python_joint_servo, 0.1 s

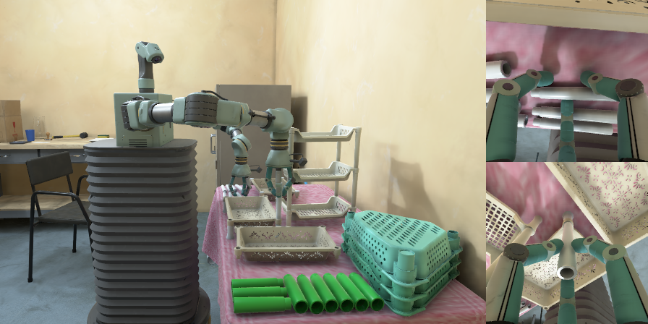R joints 97 49 -105 88 -115 96 -11, 543 -329 155, 2 -1 -100, -94 -34 -1, 11, tips 0 -13 144, 12 8 144, -11 7 144. L joints 79 37 -106 114 -133 87 6, 416 161 16, 0 0 -100, 66 -75 0, 40, tips 0 28 147, 24 -14 146, -24 -14 146. Torso joints 313. Base. Camera 410 -1449 459, 1 98 -17, 100 -1 1
right.servo_j([1.697, 0.851, -1.829, 1.531, -2.012, 1.681, -0.191])
right.gripper.move(0.011)
right.move_thumb(0.000, -0.013, 0.144)
right.move_index(0.012, 0.008, 0.144)
right.move_middle(-0.011, 0.007, 0.144)
left.servo_j([1.385, 0.653, -1.851, 1.986, -2.322, 1.518, 0.108])
left.gripper.move(0.040)
left.move_thumb(0.000, 0.028, 0.147)
left.move_index(0.024, -0.014, 0.146)
left.move_middle(-0.024, -0.014, 0.146)
torso.move(0.313)
base.move(0.000, 0.000, 0.000)

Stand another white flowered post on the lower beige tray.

right.servo_j([1.667, 0.846, -1.834, 1.521, -2.010, 1.661, -0.188])
right.gripper.move(0.036)
right.move_thumb(0.000, 0.019, 0.121)
right.move_index(-0.026, -0.015, 0.107)
right.move_middle(0.026, -0.016, 0.107)
left.servo_j([1.386, 0.650, -1.851, 1.981, -2.319, 1.519, 0.105])
left.gripper.move(0.037)
left.move_thumb(0.000, 0.028, 0.146)
left.move_middle(-0.017, -0.010, 0.148)
